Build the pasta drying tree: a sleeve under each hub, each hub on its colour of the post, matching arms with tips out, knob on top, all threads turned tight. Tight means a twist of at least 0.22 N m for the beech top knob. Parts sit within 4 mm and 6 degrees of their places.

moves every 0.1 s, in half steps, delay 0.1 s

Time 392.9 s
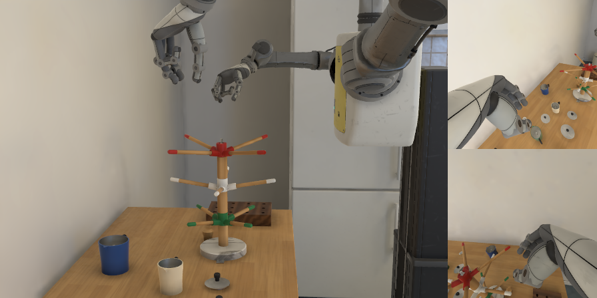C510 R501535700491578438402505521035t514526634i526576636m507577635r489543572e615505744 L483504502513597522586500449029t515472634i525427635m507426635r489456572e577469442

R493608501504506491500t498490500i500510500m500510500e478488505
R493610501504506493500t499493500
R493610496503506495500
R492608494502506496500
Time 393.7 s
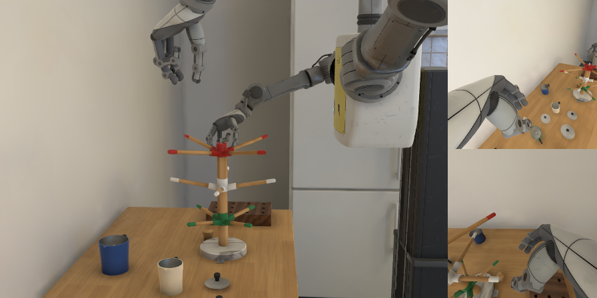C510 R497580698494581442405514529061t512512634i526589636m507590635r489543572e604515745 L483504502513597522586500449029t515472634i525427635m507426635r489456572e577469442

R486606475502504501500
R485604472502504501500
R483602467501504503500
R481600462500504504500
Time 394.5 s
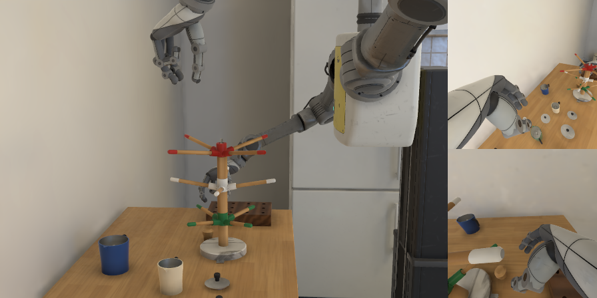C510 R489623684488580442406510533061t512512634i526589636m507590635r489543572e595551734 L483504502513597522586500449029t515472634i525427635m507426635r489456572e577469442

R489544463497502514500
R496524480496502512500
R500510496498502508500
hold
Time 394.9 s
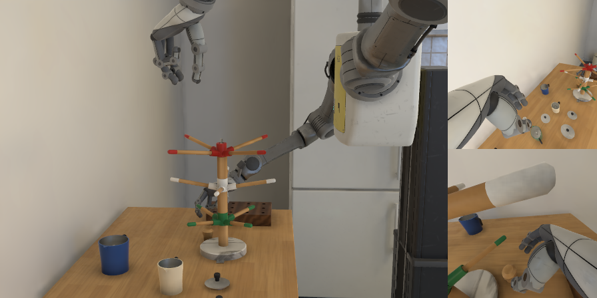C510 R485633676479577440406502534061t512512634i526589636m507590635r489543572e594562728 L483504501513597522586500449029t515472634i525427635m507426635r489456572e577469442

hold
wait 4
R502498501
R501498503
hold
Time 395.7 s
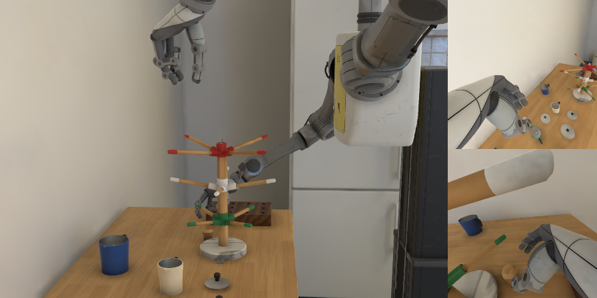C510 R485634676478577440406500535061t512512634i526589636m507590635r489543572e594562727 L483504502513597522586500449029t515472634i525427635m507426635r489456572e577469442

hold
hold
R503516486t501504500i500497500m500496500
R500532473t501506500i500495500m500495500
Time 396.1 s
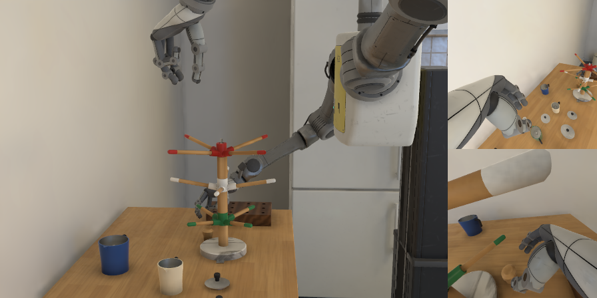C510 R485634676478577440406500535061t512512634i526589636m507590635r489543572e594562728 L483504502513597522586500449029t515472634i525427635m507426635r489456572e577469442

R498540468m500495500
R495536473t501504500i500495500m500495500
R495532478t501504500i500495500m500495500
R497522483i500495500m500495500
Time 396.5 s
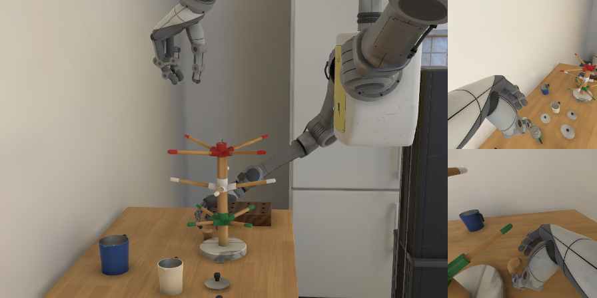C510 R484642670478576439406500535048t513519634i526583636m507583635r489543572e592568723 L483504501513597522586500449029t515472634i525427635m507426635r489456572e577469442

R497512492t501503500i500494500m500495500
R499504497t501503500i500494500m500495500
R500502500t501504500i500494500m500495500
R503502499i500494500m500495500
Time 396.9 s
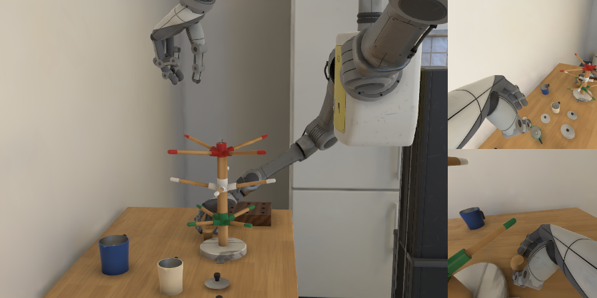C510 R484644668478577440406500535038t514522634i526576636m507576635r489543572e591570721 L483504501513597522586500449029t515472634i525427635m507426635r489456572e577469442

Rt501504500i500494500m500495500
R503502499t500499500i500499500m500495500
Rt500501500i500497499m500499500
Rt501510498i499494498m500497498r500501498
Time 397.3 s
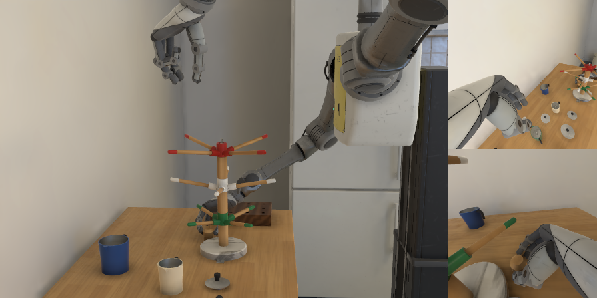C510 R484645668478577440406500535034t514522634i526573636m507571636r489543572e591571720 L483504501513597522586500449029t515472634i525427635m507426635r489456572e577469442

Rt502519496i499491497m500495497r500500497
Rt502517497i499492498r500500497
R502494501t501516497i499491498r500500497
R505472512t501515497m500495499r500500497
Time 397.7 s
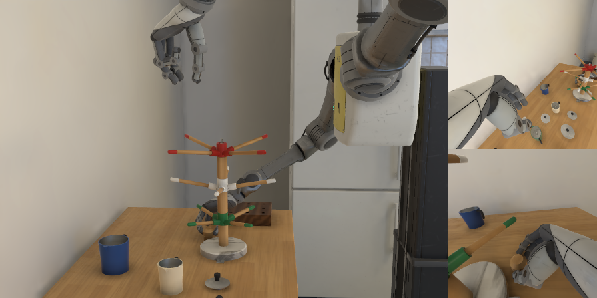C510 R484645668478577440406500535031t514525634i526572635m507571635r489543569e591571720 L483504501513597522586500449029t515472634i525427635m507426635r489456572e577469442

R508448524t501515497i498490498r500500497
R516426539500502500500t501515497r500500497
R522414551496506498500t501515497r500501497
R517410564492514498500t501516496m500494497r500501497e540452536
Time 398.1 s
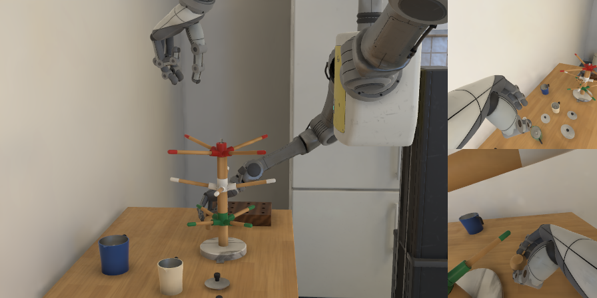C510 R486634674477577440407500536031t514525634i526572636m507571635r489544565e595566724 L483504502513597522586500449029t515472634i525427635m507426635r489456572e577469442

R511412572488520496500t501519496i498489497m500493498r500501497e538454532
R508414573488518496500t502521495i498488496m500492497r500501498e531446533
R505410572490514497500t502522494i498487496e520434537
R504402560492508498500t502522495r500502499e515428537
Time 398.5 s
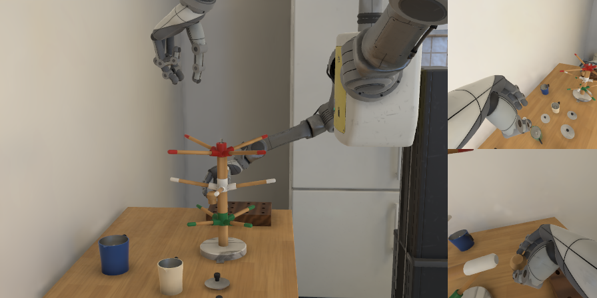C510 R487616689472573438412506547031t514525634i526572636m507571635r489545561e603556731 L483504502513597522586500449029t515472634i525427635m507426635r489456572e577469442

R507396544494504499500t502522495e514426536
R510390521496500503500t502522495
R512388499497496505500t502522494
R512390475497492505500t502522494
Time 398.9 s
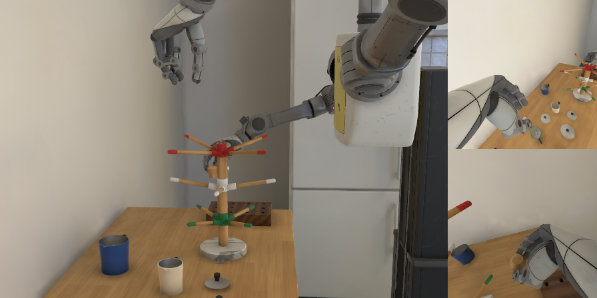C510 R488594697470571436413507549030t514525634i526572636m507571635r489547560e607540739 L483504502513597522586500449029t515472634i525427635m507426635r489456572e577469442

R513394455497490505500t502522494
R514400440498488508500t502522494
R514406431500484509500t502522494
R516414423501482507500t502522494
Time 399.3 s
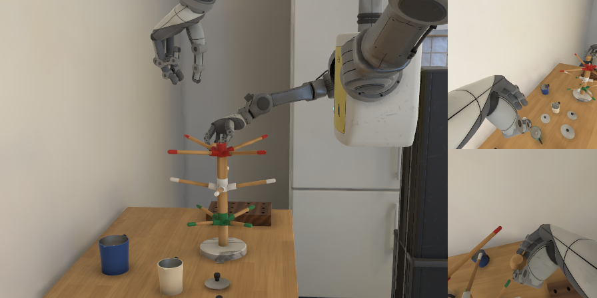C510 R491573687471569434410503543030t514525634i526572636m507571635r489547560e608527743 L483504502513597522586500449029t515472634i525427635m507426635r489456572e577469442

R517420417503480508500t502521494
R517426410502478510500t502522494
R516430408501474512500t502522494
R514438409503470513500t502522494
